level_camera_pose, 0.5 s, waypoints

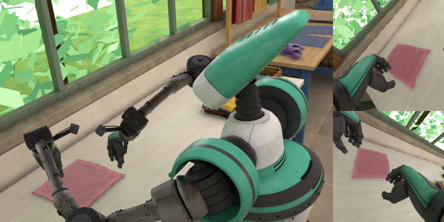R -213 701 1045, -12 99 -6, -49 0 87, 35, tips 15 22 124, 21 72 125, 4 72 125, -12 73 122, -27 75 110. L -399 701 1013, 12 99 7, 43 1 -90, 35, tips 15 -22 125, 21 -72 125, 4 -72 125, -13 -73 122, -27 -74 109. Base. Camera 880, -3 45 89, 100 7 0
R447675511488599494451500587035t500500500i500500500m500500500r500500500l500500500 L400675503512599507543501410035t500500500i500500500m500500500r500500500l500500500 B500500500

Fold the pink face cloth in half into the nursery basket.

R447675512488599494451500587035 Li500501500 B500508500
